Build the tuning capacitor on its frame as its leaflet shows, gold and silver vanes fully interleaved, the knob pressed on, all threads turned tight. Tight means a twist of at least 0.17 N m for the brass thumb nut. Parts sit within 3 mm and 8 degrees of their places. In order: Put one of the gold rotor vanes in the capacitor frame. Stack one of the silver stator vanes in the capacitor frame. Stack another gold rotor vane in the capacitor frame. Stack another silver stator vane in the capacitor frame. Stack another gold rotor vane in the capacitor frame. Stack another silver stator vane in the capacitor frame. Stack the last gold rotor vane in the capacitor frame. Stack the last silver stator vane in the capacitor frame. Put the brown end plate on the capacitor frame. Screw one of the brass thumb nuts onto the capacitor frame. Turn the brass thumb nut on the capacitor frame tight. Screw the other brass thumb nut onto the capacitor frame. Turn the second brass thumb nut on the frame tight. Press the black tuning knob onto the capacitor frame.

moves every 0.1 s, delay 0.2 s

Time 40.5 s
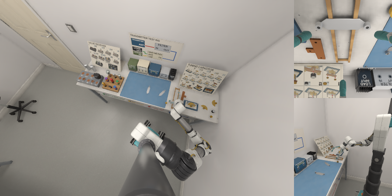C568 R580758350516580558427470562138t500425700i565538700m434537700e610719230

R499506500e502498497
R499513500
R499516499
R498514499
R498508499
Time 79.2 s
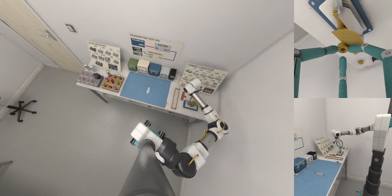C568 R624746330534588466594471520019t500483699i516509699m489506697e622678266

R499499500
hold
hold
R498499500
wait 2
R499501500500502501500t500504499i495495499e501497501
R499503501500503502500e501495501
R499505501e501494501
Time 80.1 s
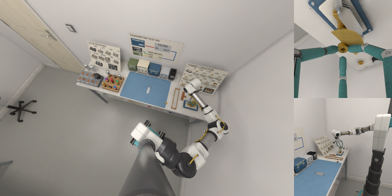C568 R624746331534588466594471520019t500483699i516509699m489506698e622678266

R499507501e501494501
R498510500e501495501
R499512500501500500500e501496501
R498513500e500497502
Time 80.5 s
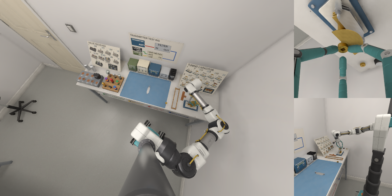C568 R624749331532588465595473518019t500482699i515509700m489506698e622676267

R499513499e500498501
R498513499e500498501
R499511500e500497502
R499508500e500495503
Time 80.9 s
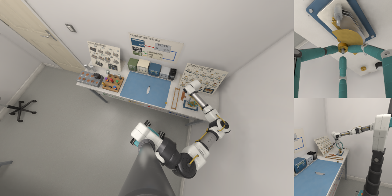C568 R624754331531589466595473517019t500482699i515509700m489506698e622675267

R499506500e500495503
Re500496502
hold
R499500500
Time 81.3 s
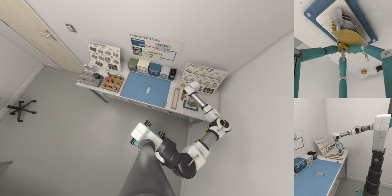C568 R624757331531589466595473518019t500482699i515509700m489506698e622673268

hold
hold
Rt500502499i498498499
R499500499t500499500i501500500
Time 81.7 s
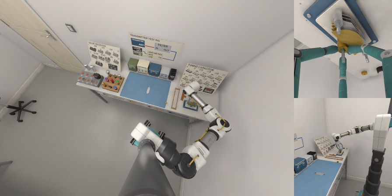C568 R625758331531589466595473517019t500482699i515509700m489506698e622673268

Rm499501500
R499499499t500498500i502501500m498501500
R499498500t500498500i503501500m497502500
R498495500t500497500i504501500m497502500
R498486500t500492500i510505501m491505501e502488503
R497475500t500488500i512507500m487508501e505474502
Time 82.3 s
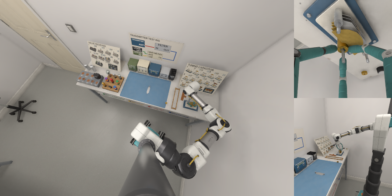C568 R625758331531589466595473517024t500479699i516510699m486508698e622673268

R492460503t500485500i514508500m484509501e504456508
R484452506t500484500i514508500m484510501e500448512
R469461513499497500500t500483500i514508500m484509500e491457520
R455479518499494500500t500483500i514508500m484509500e482467527
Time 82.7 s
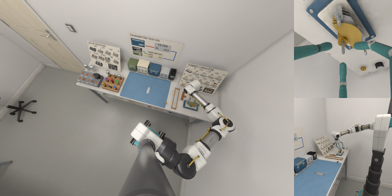C568 R623748332532589466595473518059t500463699i531518700m471517699e623660270

R446494521499486500500t500484500i514508500m484509500e478480529
R444498522500479500500t500484500i515508500m485509500e478488527
R442500520500468501500t500484500i515508500m485508500
R443499519500460501500t500486500i513508500m487507500
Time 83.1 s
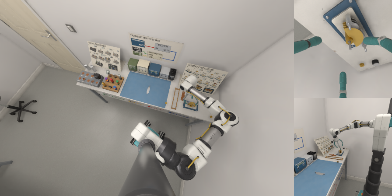C568 R608741338535588469592473528104t500441700i550529700m450529700e616651280

R444501518500453501500
R445502518499449500500e487495513
R445504518499447500500m499501500
R446506517499446500500
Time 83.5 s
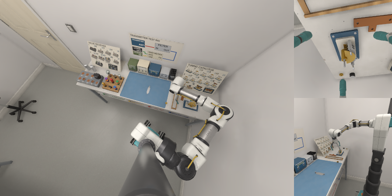C568 R589742346545589490567474570138t500424700i565538700m435537700e611650286

R447507517500446501500e497504503
R448508518500446501500
R449508518500446501500
R449509519500446500500
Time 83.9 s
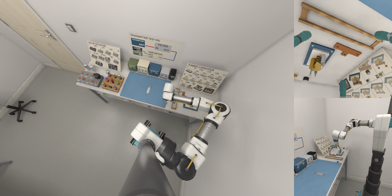C568 R570744355542589520508475596139t500424700i565538700m434538700e609649288

R450509519500446500500e500496500
R450508520500446500500
R451508521500446500500
R451508522500445500500
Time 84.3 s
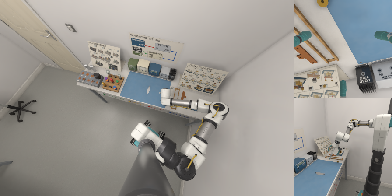C568 R550747363521589541446475581139t500424700i565538700m434538700e608649289

R451509523500445500500
R452508524500446500500e480482515
R455508523500450500500
R458506522500454500500
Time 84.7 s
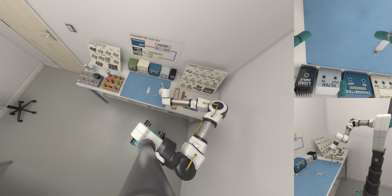C568 R531751371491589544407476529139t500424700i565538700m434538700e603646292

R461506520500458500500
R463504520501463500500e461493522
R464504519502466500500e476524516
R461505518501468500500e484552512
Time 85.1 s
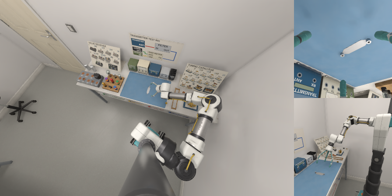C568 R515754378469589532406476475139t500424700i565538700m434538700e589638301

R457508519500468500500e475561513
R458512518500472500500
R467515513500479500500
R480515507501487500500
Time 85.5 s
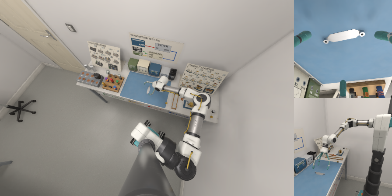C568 R500756384458589518424476440139t500424700i565538700m434538700e580656305

R491509503
hold
hold
hold
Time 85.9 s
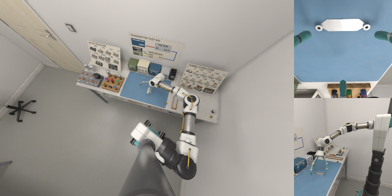C568 R494761386456589511434476429139t500424700i565538700m434538700e575663306

hold
hold
R500499499
R501499498
hold
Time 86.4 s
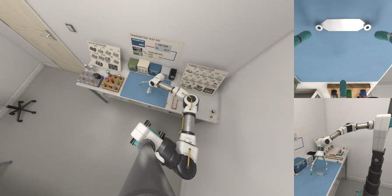C568 R494761386456589512434476429139t500424700i565538700m434538700e575663307

hold
hold
hold
Re500507500
Re504524495
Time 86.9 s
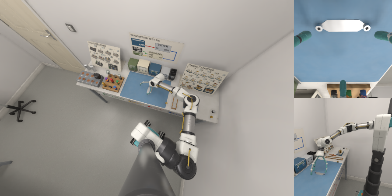C568 R494761386456589512434477429139t500424700i565538700m434538700e575663306

Re504538491
Re502547488
R499499500e498555486
Re494570481
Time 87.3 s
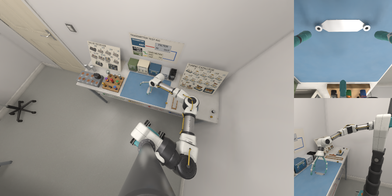C568 R494761386456589512434476429139t500424700i565538700m434538700e576668305

Re487570480
Re482551484
Re476546485
R499500499500500499500e471541486
